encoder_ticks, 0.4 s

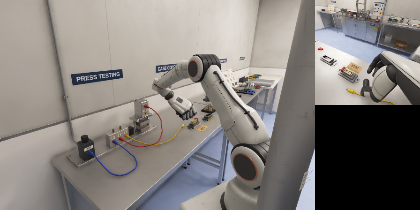R joints 3 42 72 -71 104 133, 686 -214 110, 28 -37 -89, -85 -52 -6, 11, tips 25 44 155, 25 90 157, 9 62 105, -14 57 94, -31 56 84. Torso joints 498. Base. Camera -162 436 529, 85 -44 -30, -46 -89 -1
2081,2529,2866,1240,3232,3563,11,25,44,155,25,90,157,9,62,105,-14,57,94,-31,56,84,498,0,0,2048

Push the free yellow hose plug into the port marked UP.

2081,2526,2870,1241,3231,3564,11,25,43,155,25,90,157,9,62,105,-14,57,93,-30,56,84,498,15,-14,2048
